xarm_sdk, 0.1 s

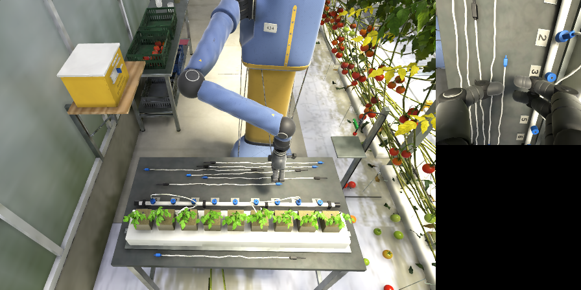R 704 42 885, 5 0 -100, 98 17 4, 16, tips 0 -20 159, 15 19 160, -15 19 160. Base. Camera 1507 -83 2056, -63 -13 -77, -15 99 -4
arm.set_servo_cartesian([704.4, 42.1, 885.4, 177.4, 0.5, 99.7])
arm.set_gripper_position(92)
arm.move_thumb(0.0, -20.0, 158.6)
arm.move_index(15.2, 18.8, 160.1)
arm.move_middle(-15.2, 18.9, 160.0)
base.move(0.0, 0.0, 0.0)

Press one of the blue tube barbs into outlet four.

arm.set_servo_cartesian([696.9, 56.1, 857.1, 180.0, 0.1, 97.8])
arm.set_gripper_position(91)
arm.move_thumb(0.0, -20.2, 158.7)
arm.move_index(15.2, 18.7, 160.5)
arm.move_middle(-15.2, 18.8, 160.4)
base.move(0.0, 0.2, 0.0)
